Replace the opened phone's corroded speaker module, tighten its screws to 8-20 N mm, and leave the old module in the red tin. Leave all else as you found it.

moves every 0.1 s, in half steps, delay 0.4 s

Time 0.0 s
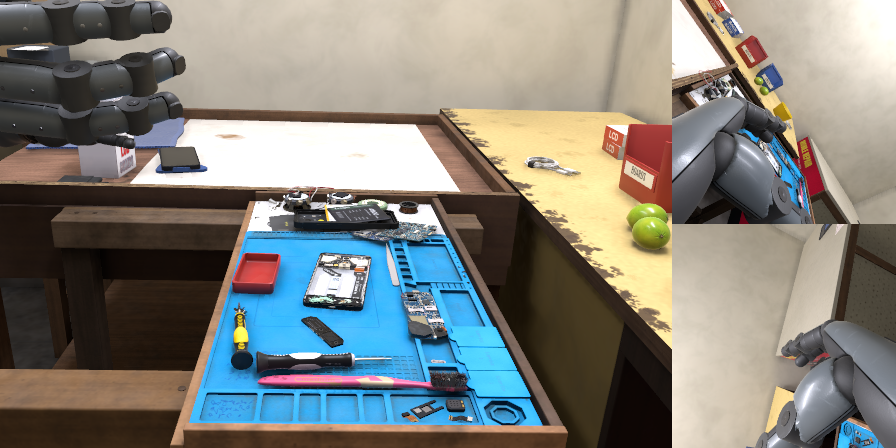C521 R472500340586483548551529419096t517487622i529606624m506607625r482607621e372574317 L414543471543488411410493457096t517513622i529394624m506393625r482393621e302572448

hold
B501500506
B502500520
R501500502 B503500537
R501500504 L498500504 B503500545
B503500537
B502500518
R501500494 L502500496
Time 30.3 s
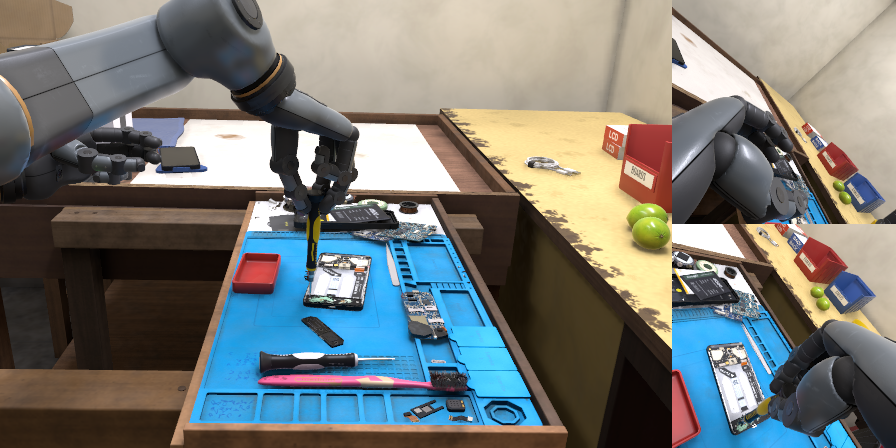C521 R498553413503600504573495569004t517535623i524555624m506556624r486543556e435517315 L445546435600505495495506400042t517483624i526424624m506425624r487459566e389468438

R500506503501412502500
R501504502500418503500
R498504501498432501500
R497504502500462500500
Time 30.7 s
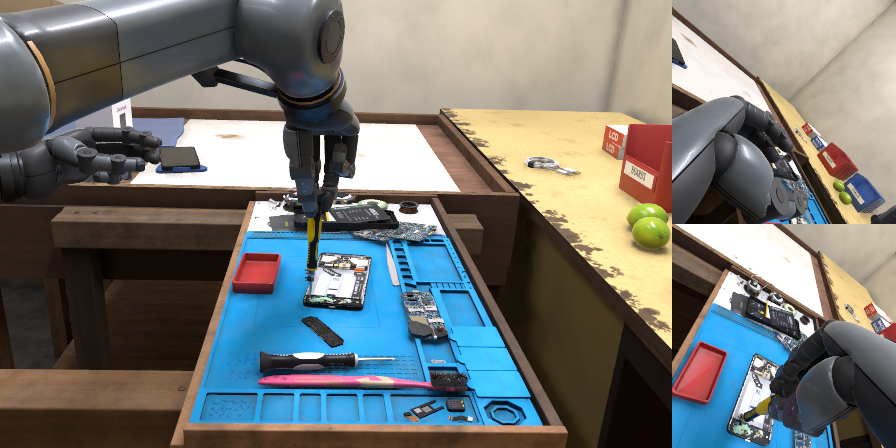C521 R498553413500600505512495599004t517535623i524555624m506556624r486543556e437513322 L445546435600505495495506400042t517483624i526424624m506425624r487459566e389468438

R497504500
R500504497500498500500
R502504496
hold
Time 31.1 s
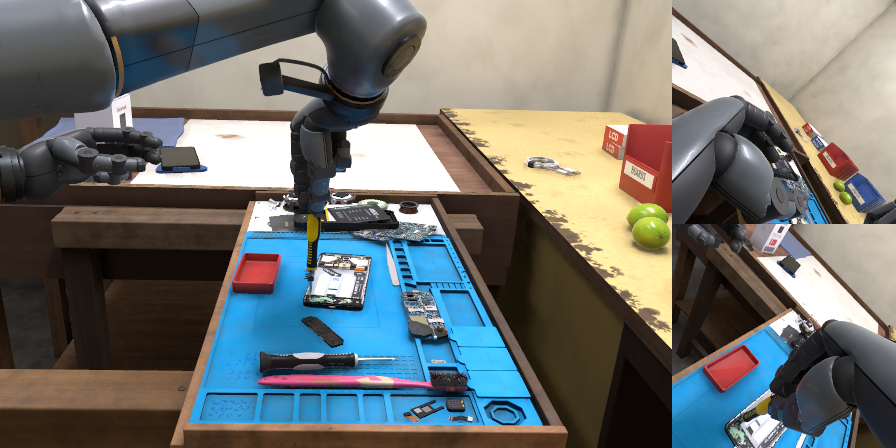C521 R498553413497600505467494594004t517535623i524555624m506556624r486543556e438509340 L445546435600505495495506400042t517483624i526424624m506425624r487459566e389468438

R500502500
R500496500
R502490499500512500500
R504492499500544500500t501507498i500497499m500496498
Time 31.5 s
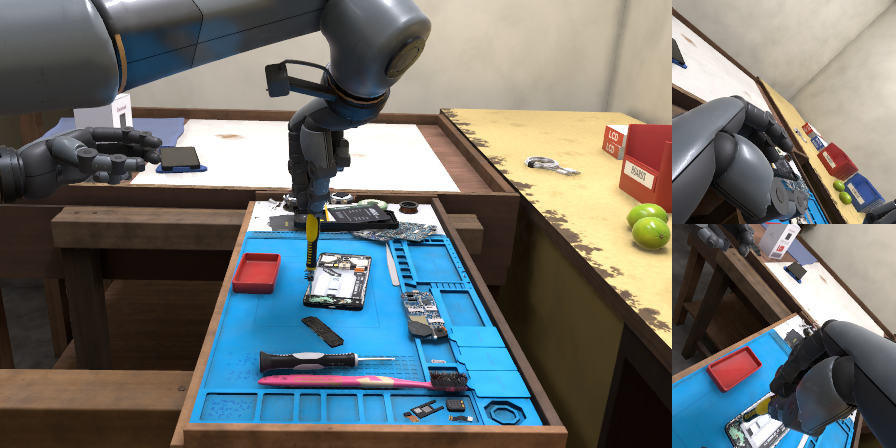C521 R498553413497600505466494594004t517535623i524555624m506556624r486543556e438509340 L445546435600505495495506400042t517483624i526424624m506425624r487459566e389468438

R503496498500572500500i500498499
R502500496500586500500i500497499e491510402
R502500496500590500500t501509497i500496499m500495498
R502502499503592500500t501511496i500495498m500494497
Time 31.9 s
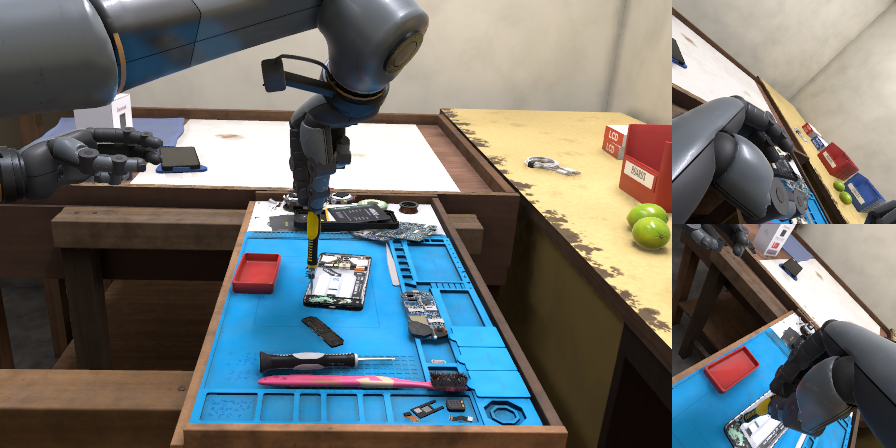C521 R498552413497600504480495598004t517535623i524555624m506556624r486543556e438511334 L445546435600505495495506400042t517483624i526424624m506425624r487459566e389468438

R500500500503594500500e490512465
R500498500502594499500
R499498498502600499500
R500500497502608499500
